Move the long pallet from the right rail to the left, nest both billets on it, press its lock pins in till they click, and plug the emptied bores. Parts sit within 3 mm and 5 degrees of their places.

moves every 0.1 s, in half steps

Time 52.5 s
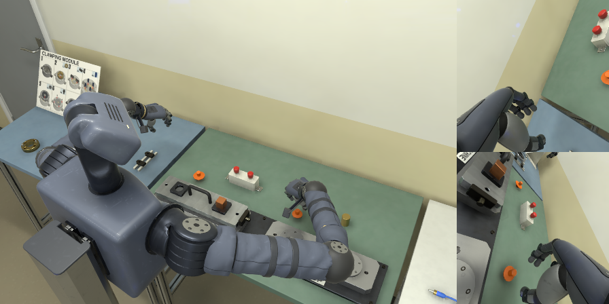C542 R547779491524595521447494585045t514517624i523577625m506577625r490540566l479539559e547711386 L413756579493594533415512448045t515483625i521423626m504423626r487423622l472421609e333730506

R595514490498522495500t501498500i500502500m500502500 L475500515500494500500
R594514492496526494500e501494507 L478500514500494500500
R588514494496528494500t500498500i500502500m500502500e501490512 L479500512500494500500
R583512496497528492500 L480500511
R579514494498522495500 L482500510500496500500
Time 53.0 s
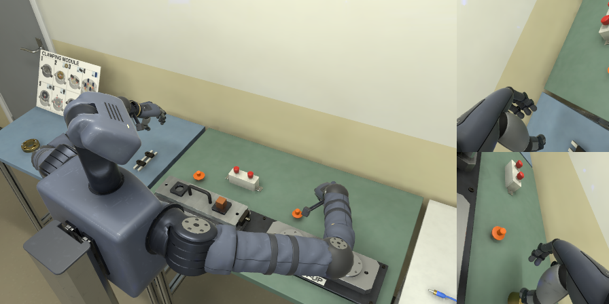C542 R572783489533594511469499595050t515515624i523579625m507579625r490540566l479539559e548710388 L407757583491594533418512444045t515483625i521423626m504423626r487423622l472421609e331728505

R579516494499512497500 L485500509
R571520493 L489500506502498501500
R551522495499502497500 L491498505502498501500
R530516496501504498500 L494498504500498500500
R512508499
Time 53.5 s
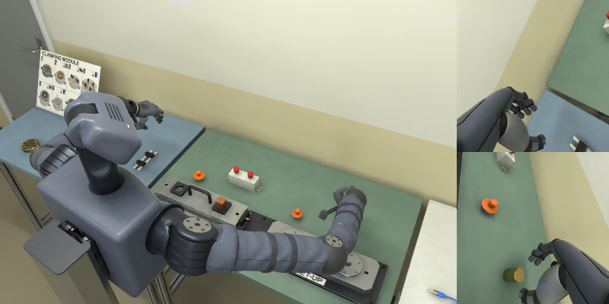C542 R586788487534594509474500597050t515515624i523579625m507579625r490540566l479539559e546715393 L404756584490594533419512442045t515483625i521423626m504423626r487423622l472421609e329727505

R502500501
hold
hold
R499514502498500499500t500503500i500499500m500499500
R499528502t501509500i500496500m500496500r500500498l500501499
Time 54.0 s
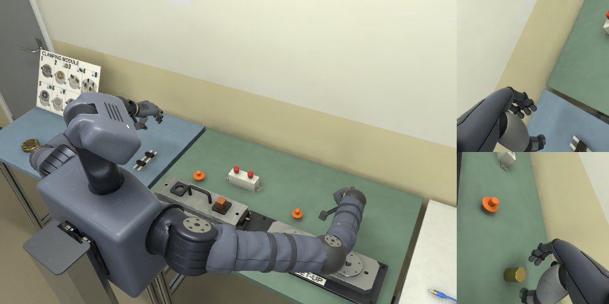C542 R586790487535593509474500597048t515516624i523579625m507579625r490540566l479539559e545716394 L404756584490594533419512442045t515483625i521423626m504423626r487423622l472421609e329727505

R499532502t500502500i500499500m500499500r499500500l500500501
R500530500t500507499i500496499m500496499r500500499l500500499
R497528501t500501500i500497500m500497500r500500501l500500501 L500500500
R498524499t500503500i500498500m500498500
R500512500t501510498i500494499m500495499r500501498l500500498
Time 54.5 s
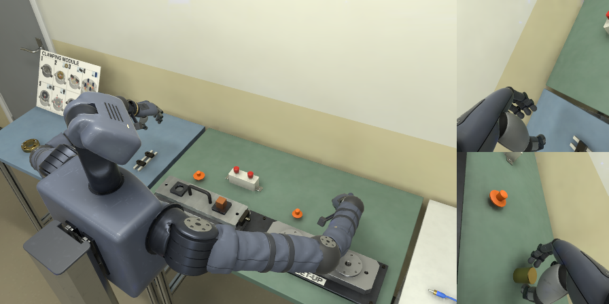C542 R586798488535593509474501597037t515522624i523574625m506575625r490540566l479539559e543720397 L404756584490594533419512442045t515483625i521423626m504423626r487423622l472421609e330727505

R500504500t500500501i500499500m500499500r500501500l501500500
Rt500507499i500496499m500496499r500500499l500500499
Rt500508498i500495499m500495499r500500497l500500498
Rt501516496i499491499m499491498r500500497l501500497
Rt501515496i499492499m499492498r500500497l501501497
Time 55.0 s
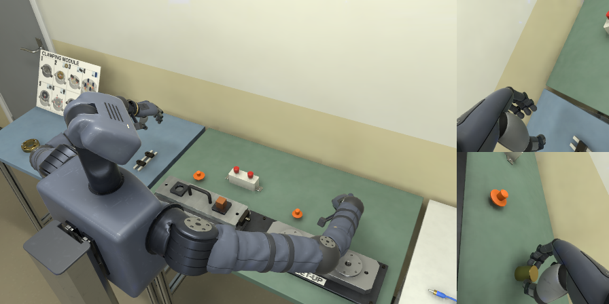C542 R586798488535593509474500597024t516530623i523568624m506569624r490540562l479539556e543721397 L404756584490594533419512442045t515483625i521423626m504423626r487423622l472421609e330727505

Rt501515496i499492499m500492498r500500497l501501498
Rt501516495i499491498m500491498l500500498
Rr500500497l500500498
Rt501517495i499491498l500500498
Rm500491497r500501497l500501498
hold
R500498500
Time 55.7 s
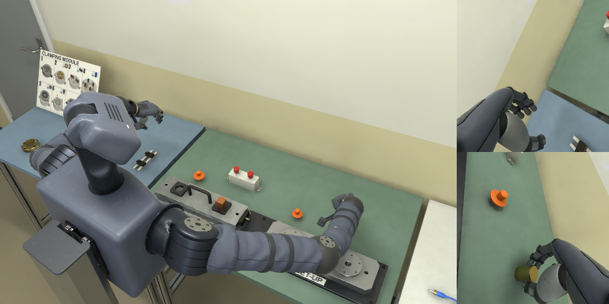C542 R586798488535593509474500597023t516530623i523567625m506568625r490541557l479541552e543721397 L404756584490594533419512442045t515483625i521423626m504423626r487423622l472421609e330727505

R500492500r499501499l500501499
R500482500
R500470500
R500462500r500501499
R500460500e510474487
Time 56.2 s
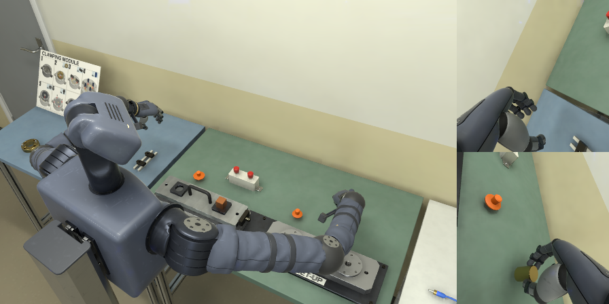C542 R586792488535593509474501597023t516530623i524567625m506568625r490542556l478542551e544718395 L404756585490594533419512442045t515483625i521423626m504423626r487423622l472421609e330727505

R498474499e508480493
R500488500
R500498500
hold
R498494499
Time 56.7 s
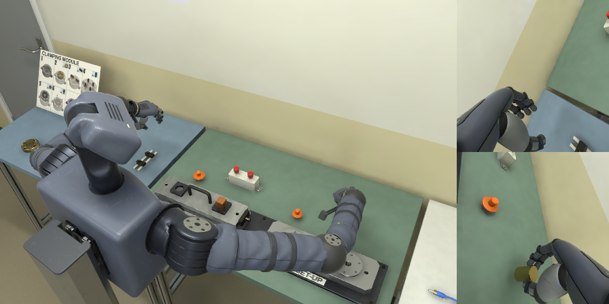C542 R586789488535593509474501597023t516530623i524567625m506568625r490543556l478542551e545715395 L404757585490594533419512442045t515483625i521423626m504423626r487423622l472421609e330727505

R497474501500498500500
R493450501501496498500
R478430505501494498500
R457422507500494500500
R437426513499494502500
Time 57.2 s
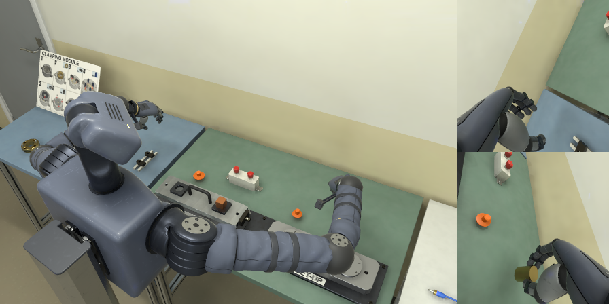C542 R579774489535593511470500595023t516530623i524567625m506568625r490543556l478542551e548709390 L404756584490594533419512442045t515483625i521423626m504423626r487423622l472421609e330727505

R423440515499494502500e509464484
R425460516500484500500e506478496
R432474515500474500500e502492501
R432482513499468502500e500498504
R425484514499466502500e499500511
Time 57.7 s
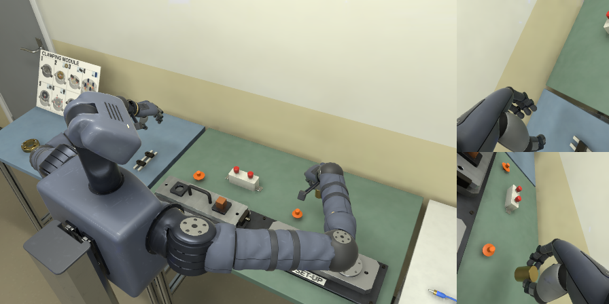C542 R559765494532593517450501587023t516530623i524567625m506568625r490543556l478542551e549704388 L404757585490594533419512442045t515483625i521423626m504423626r487423622l472421609e330727505

R415488518499466502500e499502517
R405490520500468500500e498504523
R400492522500472500500e497502525
R401494521499474502500e497502531
R400494521499474502500
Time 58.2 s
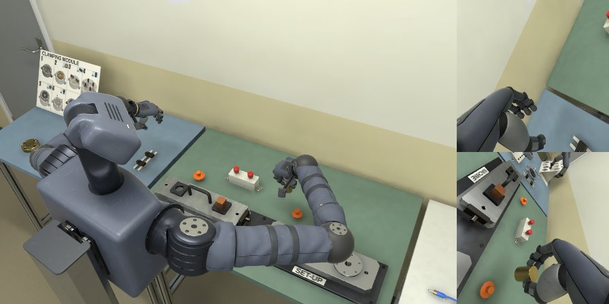C542 R532763499525594524428501570023t516530623i524567625m506568625r490543556l478542551e548704394 L404757585490594533419512442045t515483625i521423626m504423626r487423622l472421609e330728505

R400494521500474500500
R400492521500474500500
R400494521499474502500
R400494522499474502500e486504551
R401494521500474500500e483500556
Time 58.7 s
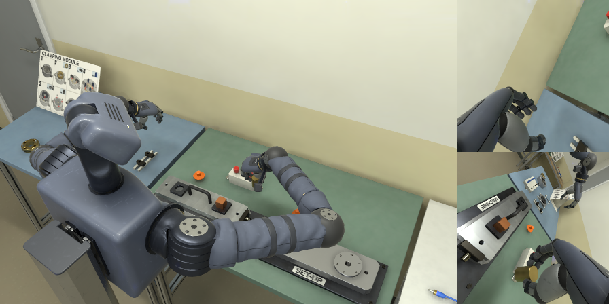C542 R504762506518594530413501549023t516530623i524567625m506568625r490543556l478542551e545706407 L404756585490594533419512442045t515483625i521423626m504423626r487423622l472421609e330727505

R402492521500474500500e479500561
R401494521499474502500
R400494521499474502500
R402494521500474500500
R401494523500474500500
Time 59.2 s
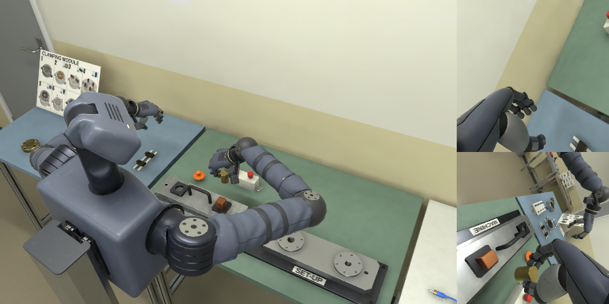C542 R477761512510594533403501526023t516530623i524567625m506568625r490543556l478542551e538708424 L404757585490594533419512442045t515483625i521423626m504423626r487423622l472421609e330728505

R402494521500472500500e457502566
R410498518499468502500t500516495i499491498e454502563
R420500516500466500500
R435502512500468500500
R449502510499470502500
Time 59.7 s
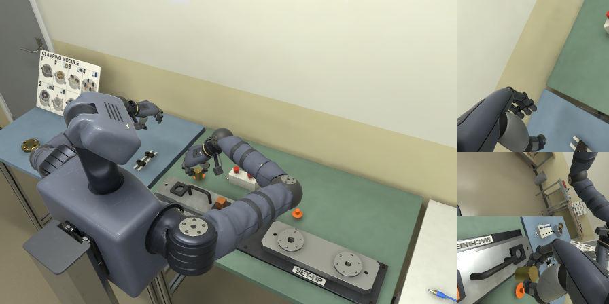C542 R454761517500594533400501496023t515530623i524567625m506568625r490543556l478542551e525710440 L404757585490594533419512442045t515483625i521423626m504423626r487423622l472421609e330728505

R458506510499480502500
R458508510500490500500
R456510509
R456514509500498500500
R457518507
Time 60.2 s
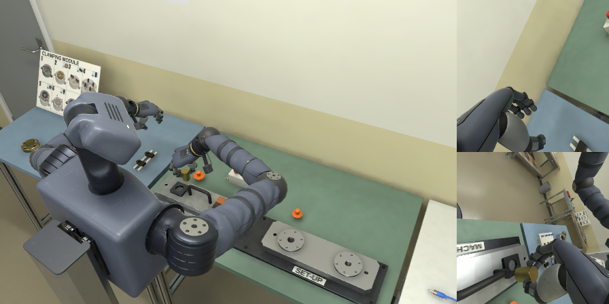C542 R442765520497595533401501488023t515530623i524567625m506568625r490543556l478542551e516713447 L404757585490594533419512442045t515483625i521423626m504423626r487423622l472421609e330728505

R461524509502498501500
R466530507e472514514
R474536504500496500500e474512513
R484540501
R491536500500498500500
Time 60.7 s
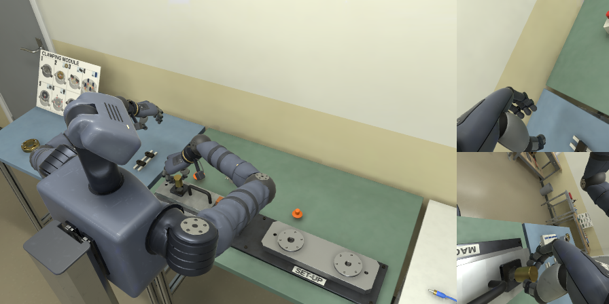C542 R435775521496594532401501485023t515530623i524567625m506568625r490543556l478542551e508717450 L404757585490594533419512442045t515483625i521423626m504423626r487423622l472421609e330728505

R498520499
hold
R501498498
hold
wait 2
R501498498499500502500
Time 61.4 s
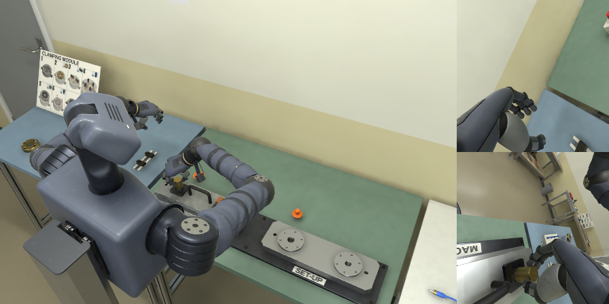C542 R435776521496594533401501485023t515530623i524567625m506568625r490543556l478542551e507719450 L404757585490594533419512442045t515483625i521423626m504423626r487423622l472421609e330728505

hold
R502498496499500502500
R501500498
R501506498
R499510497
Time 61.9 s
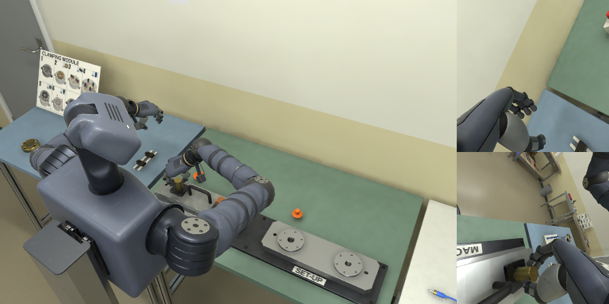C542 R435778521495595532401500485023t515530623i524567625m506568625r490543556l478542551e507720450 L404757585490594533419512442045t515483625i521423626m504423626r487423622l472421609e329728505

R499512497t502516495i498491497
R500512500
R500512500
R500508500
hold
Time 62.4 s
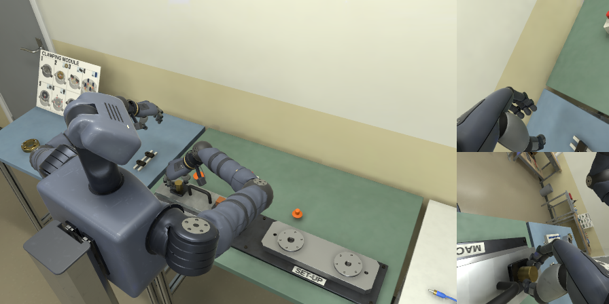C542 R435781521495595532401500485023t516530623i523567625m506568625r490543556l478542551e506722449 L404757585490594533419512442045t515483625i521423626m504423626r487423622l472421609e329728505

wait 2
Lt500504501i500496501m500498500r500501499
Lt500512501i501486501m500491501r500514494l501506500
Lt500522500i502479500m501481501r501530478l504525492
Lt501524498i502479499m502475500r502533459l507540471
Lt501518497i501487498m502480498r503520456l505531456
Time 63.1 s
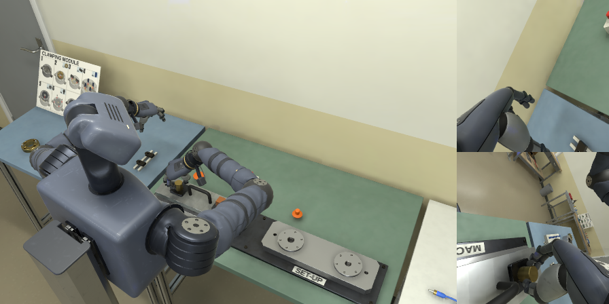C542 R435781521495595532401500485023t516530623i523567625m506568625r490543556l478542551e506722449 L404757585490594533419512442092t515507624i523399626m506401627r489457589l478456591e329728505

Li501492498m501489498r502507471l503514464
Ll500501480
Lr500500497l500500495
Lr500500496l500499496
hold
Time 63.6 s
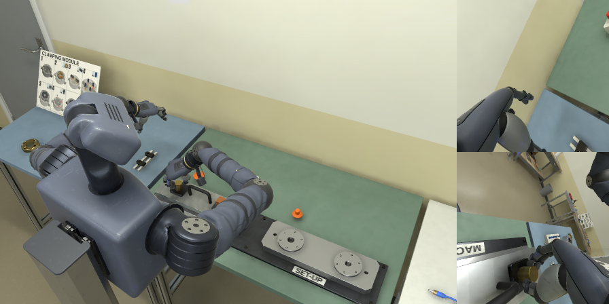C542 R435781521495595532401500485023t516530623i523567625m506568625r490543556l478542551e506722449 L404757585490594533419512442096t515512623i524394624m506394625r490460568l478461561e329728505

hold
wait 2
R501500498t500511497i499493498m500493498
Rt500503499i500498499m500498499
Rt500499500i500501500m500501500
Rt500498500i500502500m500502500
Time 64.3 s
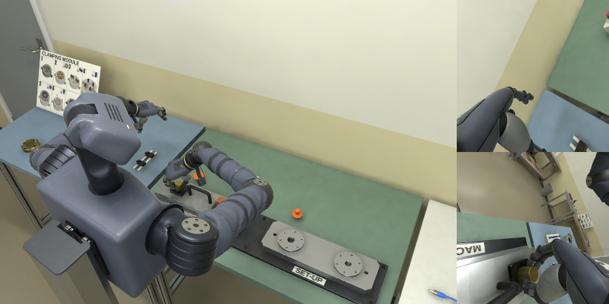C542 R435781521495595532401500485026t515528624i524568625m506569625r490543556l478542551e506722449 L404757585490594533419512442096t515512623i524394624m506394625r490460566l479461560e329728505

Rt500497500i500504500m500503500
Rt500497500m500503500
hold
Rt500496500m500501500r500498503l500500502
R500496500r500498506l500499504 L503500497t500489501i500505501m500506500
R500480500t500497501i500501501r500498506l501497504 L515502491500502500500t500483501i500512501m500513500
R504462500t500498501r500500503l501498505 L531506485498506499500t500484501i500513500m500513500
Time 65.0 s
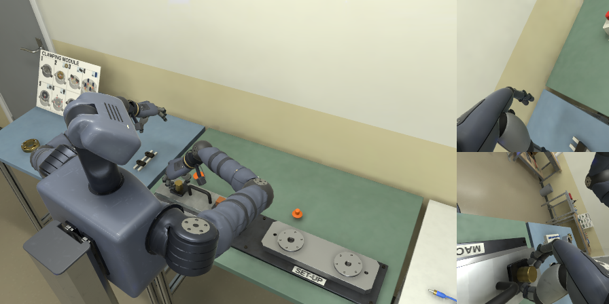C542 R435779521495595532401500485035t515522624i524572625m506572625r490540561l478540555e507721449 L405757584490594533419512443088t515503624i524401626m506400625r490460566l479461560e330728505

R525456498499504502500m500501500r500500502l500500503 L544510481498510499500t500486500i500511500m500512500
R546458495499508502500t500499500i500501500r500500502l500500503e543474482 L553512476496512498500t500486500i500512500m500512500
R564466494502512501500r500500502e552476473 L563512472496512498500t500488500i500513500m500512500
R571476493502516501500t500499500r500500502e553484467 L569514470496514498500t500495500i500512500m500512500
R560484494501524503500r500500502l501500501 L567516469498514499500t500497500i500505500m500505500
